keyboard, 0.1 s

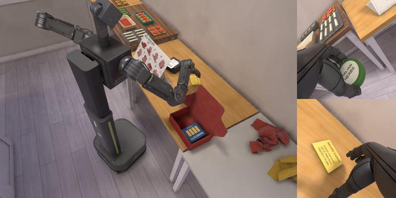R 353 959 1031, 0 100 1, 89 0 46, 81, tips 13 -11 103, 18 88 105, 4 90 105, -11 90 102, -23 85 87. L -483 913 1368, 0 100 0, -80 0 -60, 52, tips 13 -5 105, 18 -70 106, 3 -69 105, -11 -63 102, -23 -65 92. Base. Camera 1884, 1 77 64, 100 -1 0

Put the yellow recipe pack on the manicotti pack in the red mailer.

R> d12 f5 w15 e5 L> x15
